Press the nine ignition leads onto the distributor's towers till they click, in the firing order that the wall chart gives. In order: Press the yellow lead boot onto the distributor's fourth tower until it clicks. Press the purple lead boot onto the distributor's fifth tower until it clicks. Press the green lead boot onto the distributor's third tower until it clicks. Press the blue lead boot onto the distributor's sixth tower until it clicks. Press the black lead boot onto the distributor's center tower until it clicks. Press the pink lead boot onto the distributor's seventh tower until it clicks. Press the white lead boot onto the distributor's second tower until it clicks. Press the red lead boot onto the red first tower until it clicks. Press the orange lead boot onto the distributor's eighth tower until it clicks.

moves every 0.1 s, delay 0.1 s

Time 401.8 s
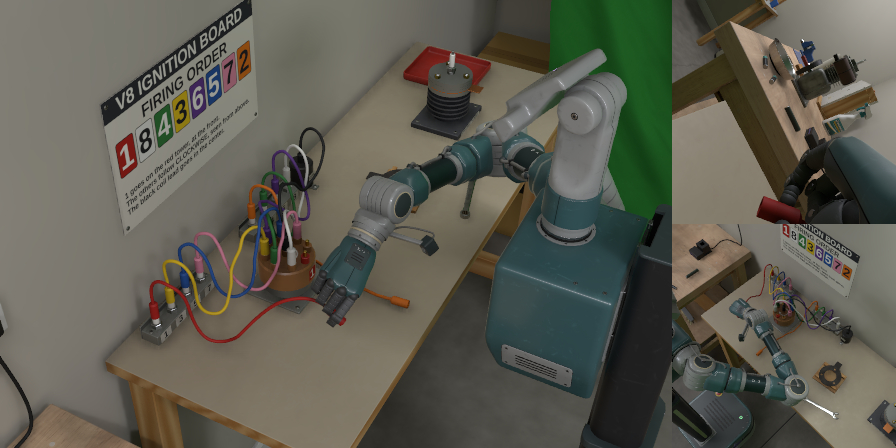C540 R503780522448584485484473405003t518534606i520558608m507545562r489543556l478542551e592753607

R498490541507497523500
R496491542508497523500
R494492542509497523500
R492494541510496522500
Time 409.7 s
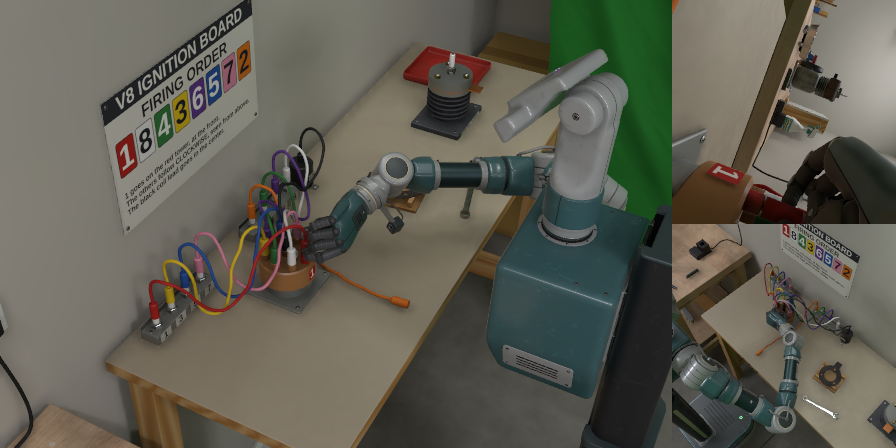C540 R489780560406534490508492401002t516535605i518559608m507545563r490541557l478542551e611769599

R501515500495500499500e503507495
R501516500
R501516500
R501516500498499499500
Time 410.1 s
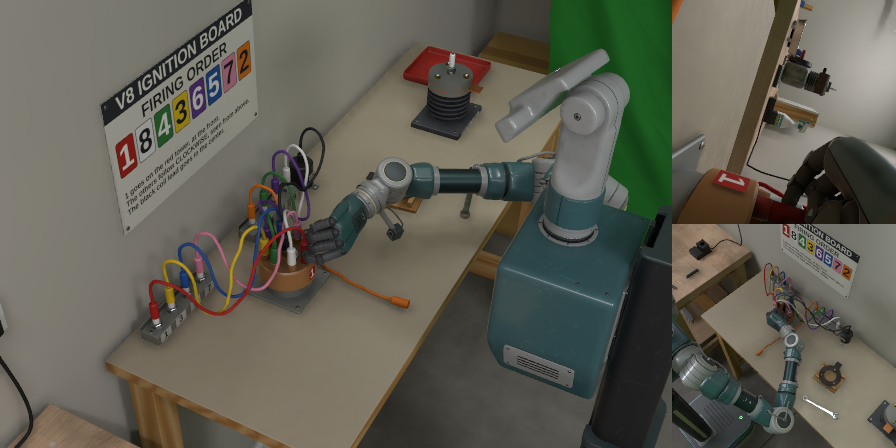C540 R489781560406533488507486401001t512536605i518560608m507545563r490542556l478542551e611770598

R501514500496499498500
R501512500494500498500
hold
R500512500500499499500
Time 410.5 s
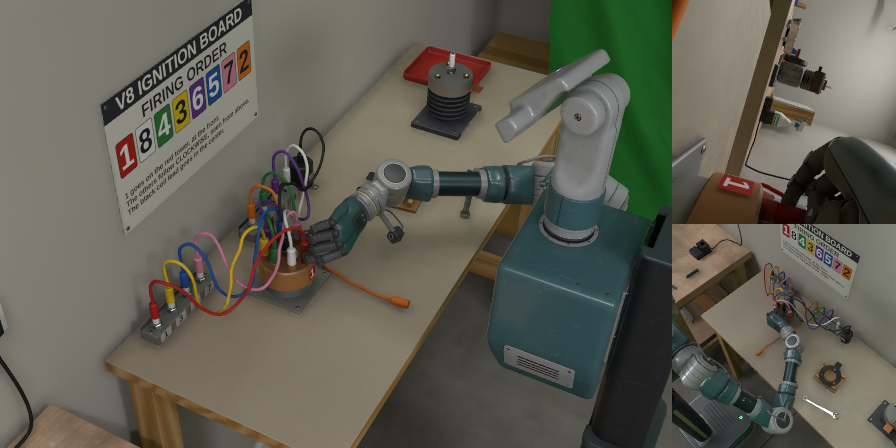C540 R490782560407534487507481402001t509537604i518560609m507545563r490542556l478542551e611772597

R500512499505499500500
R501512499508500500500
R501510499509500500500
R500503499507499500500
